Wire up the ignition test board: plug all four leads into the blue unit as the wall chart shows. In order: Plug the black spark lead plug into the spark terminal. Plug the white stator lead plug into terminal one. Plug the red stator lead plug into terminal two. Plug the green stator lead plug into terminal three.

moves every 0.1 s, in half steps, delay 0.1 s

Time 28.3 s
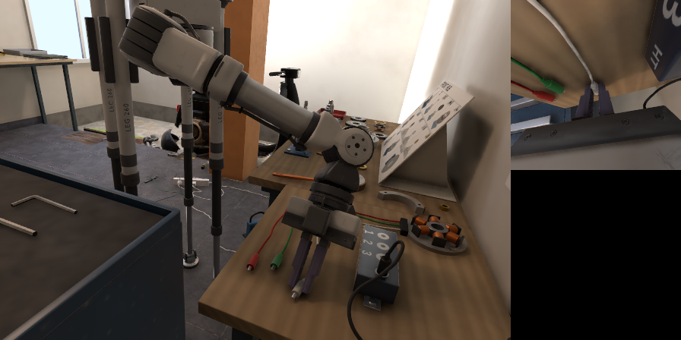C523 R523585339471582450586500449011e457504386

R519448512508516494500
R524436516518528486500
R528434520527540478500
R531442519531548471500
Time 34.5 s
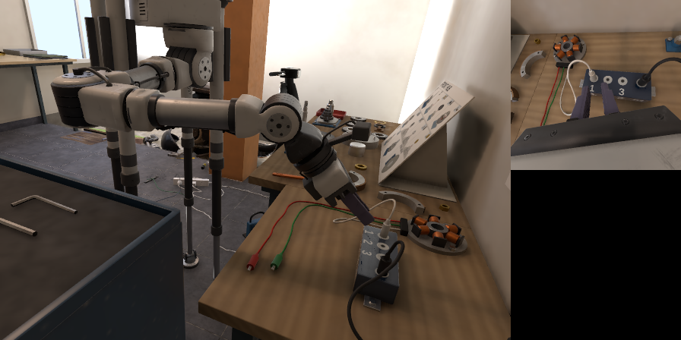C523 R550566365565576500501499400021e426523389

R438490488494460564500
R441494488488456562500
R444494488485454559500
R447496488481454558500
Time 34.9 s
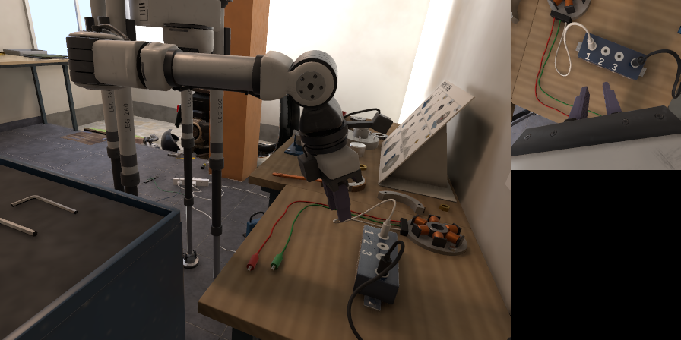C523 R538564363526596507530499405026e438508387

R445496486476452554500
R445496486472448550500
R444496485469448544500
R442494487466446539500
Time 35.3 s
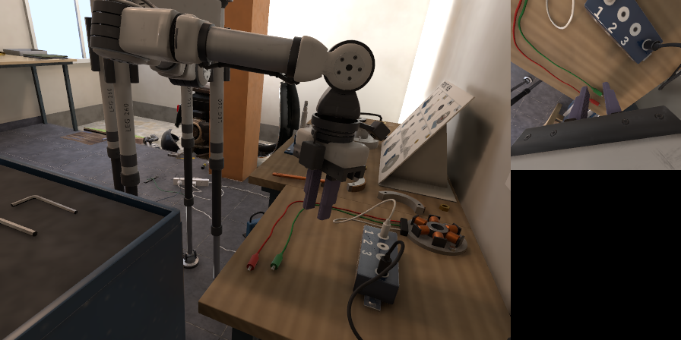C523 R527564360489599491561500421026e446497388

R440496487465444533500
R435500486465444528500e456476514
R435506486466446523500e437498511
R442522487473454516500e438510510
